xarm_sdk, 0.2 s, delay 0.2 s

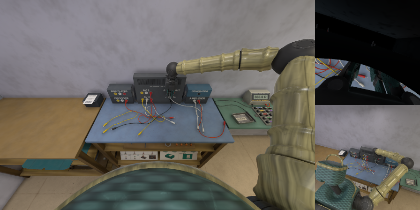R 771 -98 141, 13 0 -99, 0 -100 0, 26. Base. Head 0 46. Camera 130 -1 682, 70 0 -72, 0 -100 0
arm.set_servo_cartesian([770.8, -98.5, 140.8, -179.9, -7.5, 0.1])
arm.set_gripper_position(198)
base.move(0.0, 0.0, 0.0)
head.move(-0.2, 45.9)

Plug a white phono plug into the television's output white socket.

arm.set_servo_cartesian([754.6, -79.9, 164.9, -179.8, -6.8, 5.4])
base.move(-0.1, 0.0, 0.0)
